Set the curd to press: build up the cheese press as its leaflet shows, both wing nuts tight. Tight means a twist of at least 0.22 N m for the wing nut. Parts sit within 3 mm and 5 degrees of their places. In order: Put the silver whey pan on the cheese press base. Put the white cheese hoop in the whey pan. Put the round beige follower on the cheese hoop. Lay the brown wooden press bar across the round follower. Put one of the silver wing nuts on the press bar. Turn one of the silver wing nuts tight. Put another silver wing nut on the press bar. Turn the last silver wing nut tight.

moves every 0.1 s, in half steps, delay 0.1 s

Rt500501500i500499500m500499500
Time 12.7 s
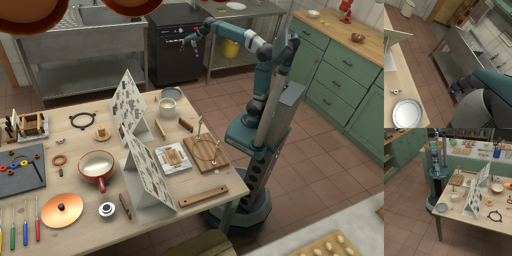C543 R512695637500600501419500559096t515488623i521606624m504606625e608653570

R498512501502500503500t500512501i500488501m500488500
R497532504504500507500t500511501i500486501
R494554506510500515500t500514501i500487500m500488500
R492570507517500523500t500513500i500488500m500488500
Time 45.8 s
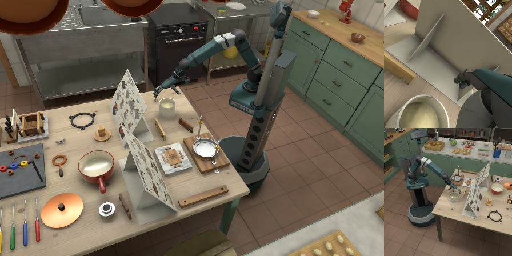C543 R482759606500600500405500469096t514466610i521626610m504627611e584668643

hold
R500510500t500507507i500489509m500491508
R502530499t500510509i500496503m500497502
R503550498t500508506i500494503m500496502
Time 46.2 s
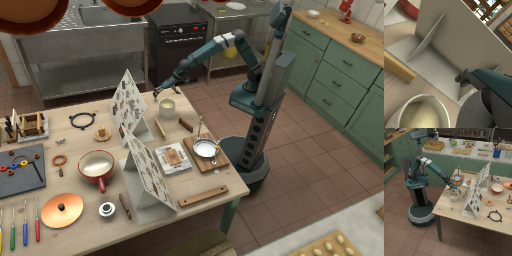C543 R482760606500600500405500469096t515467610i521624612m504626613e583668643

R503560498t500502501i500495504m500494504
R504558500i500497503m500496504
R504546500t500499500i500497503m500496504
R502528499t500501501i500498501m500497502
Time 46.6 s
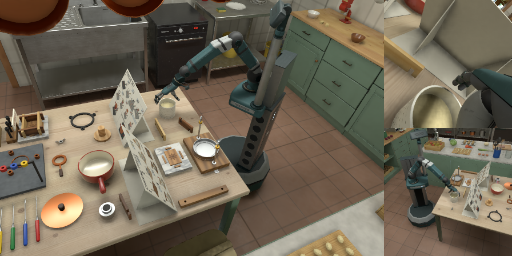C543 R483771605501600500405501469096t515472614i521620616m504621616e580671641

R500510500t500503502
R500502500t500504502i500498501
Rt500510504i500492503m500495501
Rt500501500i500496503m500496503
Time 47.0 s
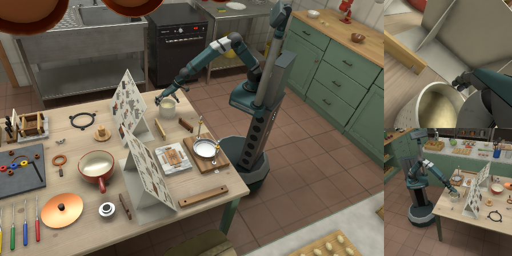C543 R483774605501600500405500469096t515475616i521617617m504618618e578672641

Rt500509506i500491506m500489507
Rt500507505i500493505
Ri500489505m500488504
Rt500508503i500500499m500499500
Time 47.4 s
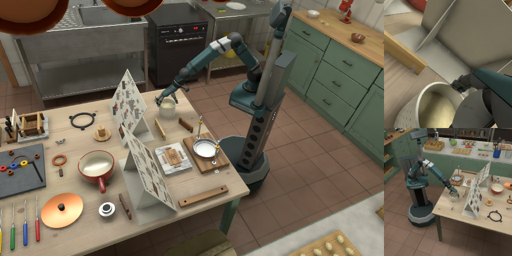C543 R483774605500600500405500469096t515484621i521609622m504608624e578672641

Rt500512503i500495501m500498500
Rt501526506i499487504m500494501
Rt501537505i499477506m500487502
Rt501537504i499476505m500486502
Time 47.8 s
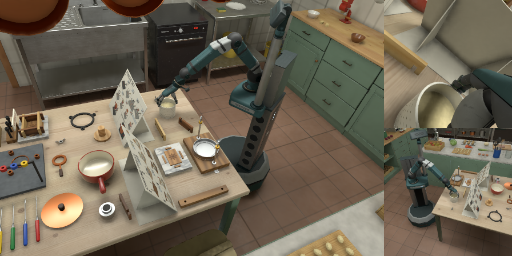C543 R483774605501600500405501469096t515487623i521608623m504608624e578672641

hold
hold
R500480500m501488501
R501454497
R505418488499498503500
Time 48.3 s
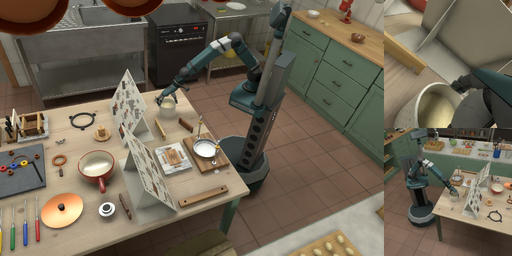C543 R483772605501600500405501469096t515488623i521607623m504607625e579672641

R513396479499494503500
R522402458500490500500
R532422434500486500500
R537446413500484500500
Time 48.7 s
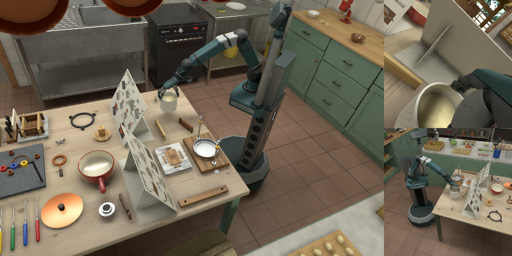C543 R486754599500600500407500464096t515488623i521607623m504607625e586666642

R541462402500482500500
R540474395500480500500
R539480394500480500500
R538484392500480500500
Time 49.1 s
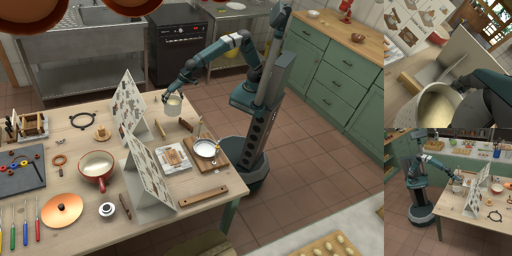C543 R494747579500600500412500452096t515488623i521607623m504607625e590665637

R540484391500480500500
R540486391500482500500
R541486393498482501500
R544490393498482501500
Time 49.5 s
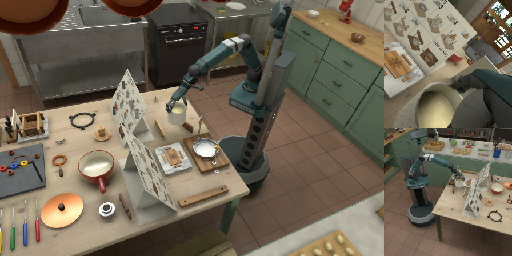C543 R501745558501600501420501440096t515488623i521607623m504607625e590668630

R549492395498482501500
R556496398500482500500
R564500405500482500500
R574506415498482501500t502535504m501487501
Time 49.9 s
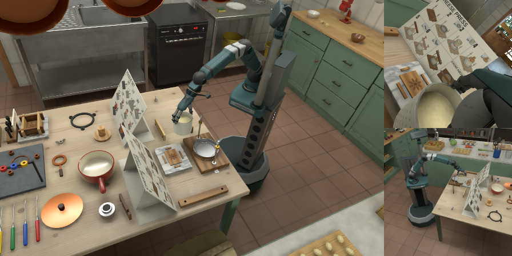C543 R511745537501600501428501430096t515488623i521607623m504607625e590672621

R584512428498482501500
R594522448500482500500
R601528464500484500500
R600532479500486500500
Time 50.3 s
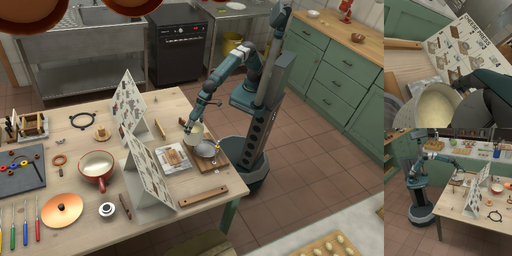C543 R528749524500600501438501422096t516488623i521607623m504607625e595673615

R593530487500488500500
R570522491500490500500
R547514494500494500500
R524502498
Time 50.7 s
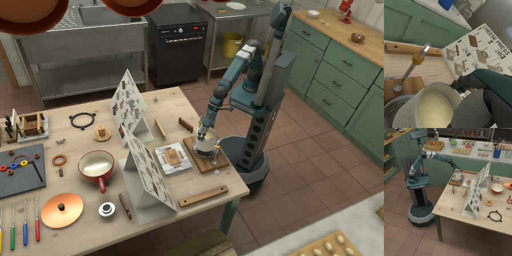C543 R544755521500600500445500417096t516488623i522607623m504607625e601669615

hold
R502494499500500500500
R502496499t499535504
hold
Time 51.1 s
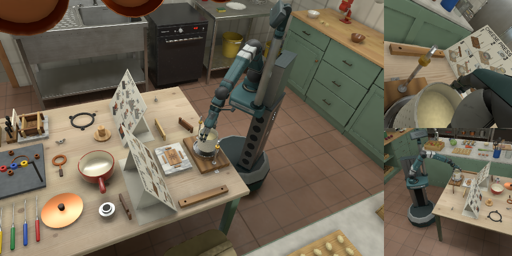C543 R546756521500600500445500416096t516488623i522607623m504607625e603669616

hold
R501494502
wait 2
R500510500
R499526498503498501500
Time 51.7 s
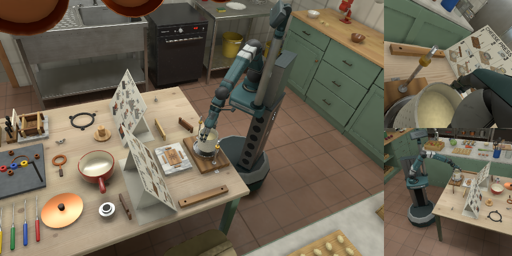C543 R546756521501600500445500416096t515488623i522607623m504607625e603669616

R499534498
R499526498
R501522502
R501516502
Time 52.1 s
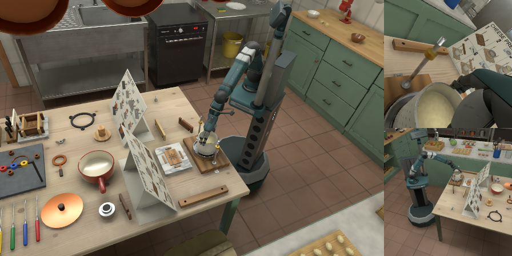C543 R546762520501600502446502416096t515488623i522607623m504607625e601671613

R501510502
hold
hold
R501500502t501525504i498482504m501490501
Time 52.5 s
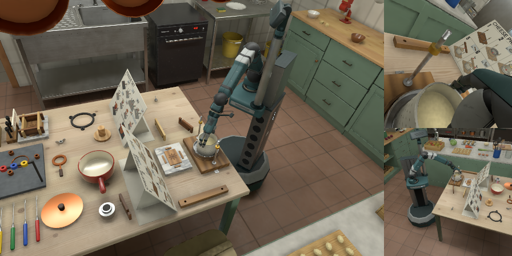C543 R546765520500600501446501416096t515488623i522607623m504607625e601672612

Rt500508502i499494502m500497501
Rt500499500i500501500m500501500
Rt500498499i500503498m500503498
Rt500497499i500504497m500505497
Rt500489494i500511493m500509494
Rt500490494i500510494
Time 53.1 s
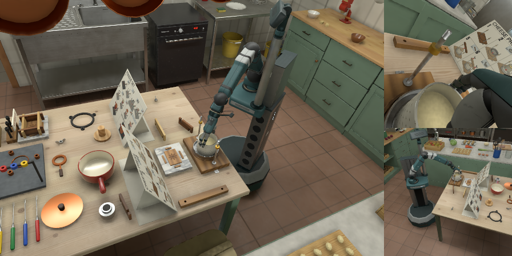C543 R546765520500600501446501416096t515484621i522610621m504610623e601672612

Rt500496497i500503499m500502499
Rt502501500i500496502
Rt501503501
hold
